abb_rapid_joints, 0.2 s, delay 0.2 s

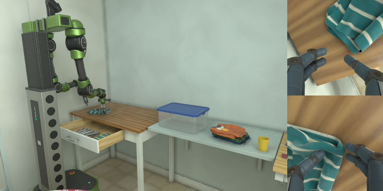R joints -29 8 75 15 -36 157, 530 43 824, 12 6 -99, -73 -67 -13, 41, tips 0 -30 146, 12 28 147, -12 28 147. L joints 12 0 97 27 -109 48, 479 261 887, 26 8 -96, -52 -83 -21, 34, tips 0 26 146, 12 -25 147, -12 -25 147. Torso joints 745. Base. Camera -866 -1597 1400, 77 61 -20, 62 -79 -2
T_ROB_R: MoveAbsJ [-28.7,7.6,74.6,14.9,-35.7,157.1], vmax, fine, tool0;
T_ROB_R: g_MoveTo 41.2;
T_ROB_R: Set_thumb [0.0,-29.9,145.8];
T_ROB_R: Set_index [11.5,28.4,146.8];
T_ROB_R: Set_middle [-11.5,28.4,146.6];
T_ROB_L: MoveAbsJ [12.2,0.1,97.1,27.5,-109.5,47.6], vmax, fine, tool0;
T_ROB_L: g_MoveTo 34.2;
T_ROB_L: Set_thumb [0.0,26.4,145.6];
T_ROB_L: Set_index [11.5,-24.8,146.8];
T_ROB_L: Set_middle [-11.5,-25.0,146.6];
Set_torso [745.1];
Set_base [0.0,0.0,0.0];

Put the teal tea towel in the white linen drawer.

T_ROB_R: MoveAbsJ [-27.6,7.0,81.7,19.6,-44.5,148.0], vmax, fine, tool0;
T_ROB_R: g_MoveTo 41.0;
T_ROB_R: Set_thumb [0.0,-30.6,145.9];
T_ROB_R: Set_index [11.5,27.7,146.8];
T_ROB_R: Set_middle [-11.5,27.7,146.6];
T_ROB_L: Set_thumb [0.0,26.6,145.8];
T_ROB_L: Set_index [11.5,-24.7,146.7];
T_ROB_L: Set_middle [-11.5,-25.1,146.6];
Set_base [-0.1,0.0,0.0];
